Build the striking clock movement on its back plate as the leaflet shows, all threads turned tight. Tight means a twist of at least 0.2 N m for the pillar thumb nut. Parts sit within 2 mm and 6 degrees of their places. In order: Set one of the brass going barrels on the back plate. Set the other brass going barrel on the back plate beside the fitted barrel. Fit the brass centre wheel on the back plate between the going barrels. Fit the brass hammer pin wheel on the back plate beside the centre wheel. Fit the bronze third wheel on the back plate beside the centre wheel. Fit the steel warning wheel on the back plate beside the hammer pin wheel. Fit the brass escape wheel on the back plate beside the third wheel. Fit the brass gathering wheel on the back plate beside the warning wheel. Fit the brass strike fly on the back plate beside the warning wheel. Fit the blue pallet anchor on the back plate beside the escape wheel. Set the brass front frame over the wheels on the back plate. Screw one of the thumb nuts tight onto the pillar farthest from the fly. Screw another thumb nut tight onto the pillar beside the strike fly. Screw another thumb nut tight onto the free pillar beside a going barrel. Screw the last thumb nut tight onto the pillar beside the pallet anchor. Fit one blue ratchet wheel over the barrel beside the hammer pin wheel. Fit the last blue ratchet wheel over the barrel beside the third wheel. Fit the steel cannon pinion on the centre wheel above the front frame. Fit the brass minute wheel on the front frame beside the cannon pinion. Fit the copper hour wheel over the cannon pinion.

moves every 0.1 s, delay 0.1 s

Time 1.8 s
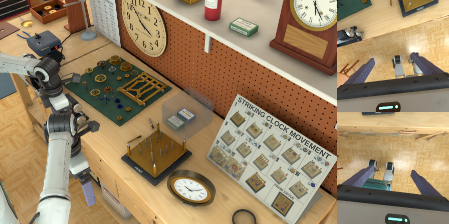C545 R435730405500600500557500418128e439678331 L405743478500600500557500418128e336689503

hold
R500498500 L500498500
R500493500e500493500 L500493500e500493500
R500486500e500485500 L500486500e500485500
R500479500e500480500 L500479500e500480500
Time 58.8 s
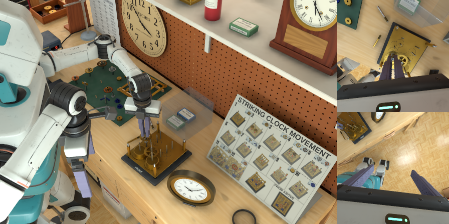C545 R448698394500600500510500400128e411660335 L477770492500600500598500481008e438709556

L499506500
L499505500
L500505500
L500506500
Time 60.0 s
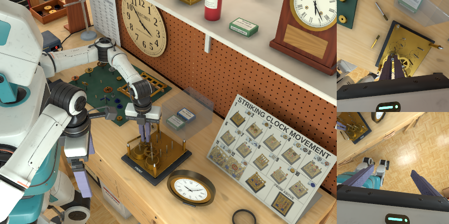C545 R448698394500600500510500400128e411660335 L477778492500600500598500481008e437712556

L500503500
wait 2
L499501500500500500510
L499501500500500500507
hold
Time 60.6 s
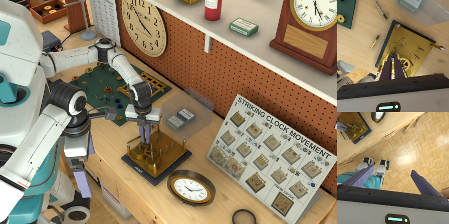C545 R448698394500600500510500400128e411660335 L477780492500600500598500481008e437713556

hold
hold
hold
L501499500
hold
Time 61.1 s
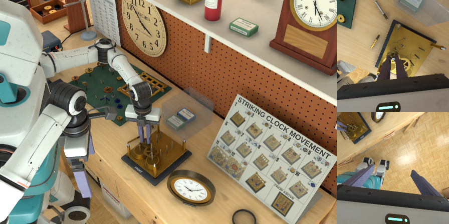C545 R448698394500600500510500400128e411660335 L477780493500600500598500481015e437713556

hold
L500489500e501491500
L498479503500500500510
L492477518
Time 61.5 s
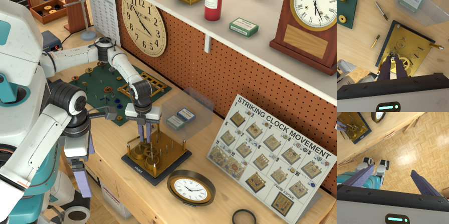C545 R448698394500600500510500400128e411660335 L477776493500600500598500481015e437712556

L485482534
L480489547
L476496554
L474499557
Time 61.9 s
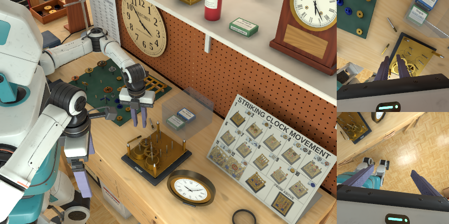C545 R448698394500600500510500400128e411660335 L470770508501600500598499481025e429708568

L474500557
L474501557
L474500557
L474500557
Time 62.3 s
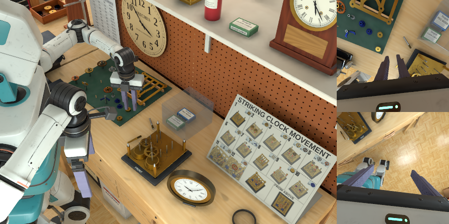C545 R448698394500600500510500400128e411660335 L459770533501600499598499481025e406707584

L475500557
L475500557
L475500557
L474500557
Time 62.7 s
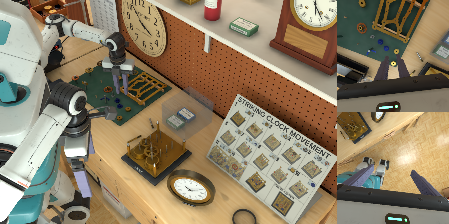C545 R448698394500600500510500400128e411660335 L447770558501600499598499481025e382705591

L474500557
L474500557
L475500557e469496497
L475500557e474499496
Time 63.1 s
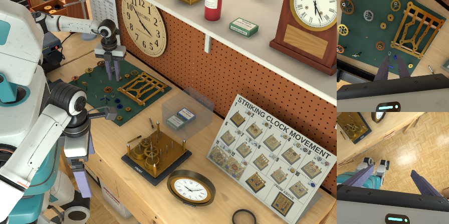C545 R448698394500600500510500400128e411660335 L436770583500600499598500481025e363702591

L475501557e480500496
L474501557
L475501557
L475504556
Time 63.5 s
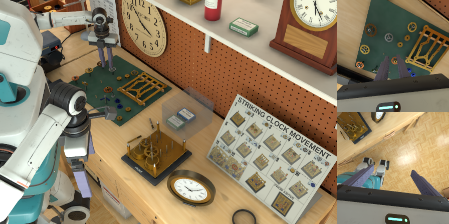C545 R448698394500600500510500400128e411660335 L425770608500600499598499481025e353701588

L476508554
L479514547
L484519538
L491520523
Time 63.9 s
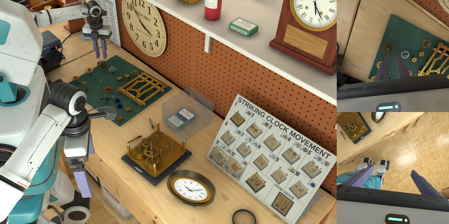C545 R448698394500600500510500400128e411660335 L415775630500600499598499481025e352700588

L496519511
L499512504
hold
hold
